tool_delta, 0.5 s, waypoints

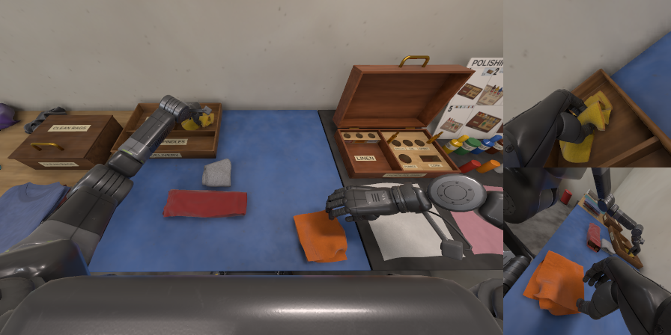R 251 472 143, -13 99 2, -98 -13 17, 34, tips 15 22 124, 21 71 125, 4 71 125, -12 72 121, -27 73 110. L -239 530 602, 0 98 18, -1 18 -98, 3, tips 15 -40 123, 21 -58 125, 4 -58 124, -12 -54 122, -28 -55 109. Base. Head 0 54. Camera 553, 0 84 55, 100 0 0

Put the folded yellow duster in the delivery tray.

R500500500500500500501t500500500i500500500m500500500r500500500l500500500 L499506500492500499534t500521501i500486500m500486501r500483500l499482500 B500500500
